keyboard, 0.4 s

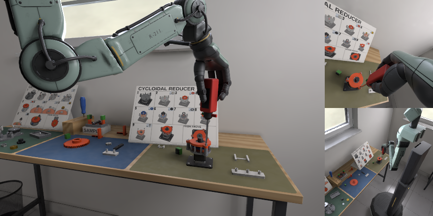R 149 66 609, 3 100 -1, 72 -1 70, 36, tips 20 28 148, 27 82 150, 6 84 150, -16 77 145. Base. Camera 1096, 0 17 99, 100 1 0

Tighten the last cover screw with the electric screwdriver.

> f5 x15
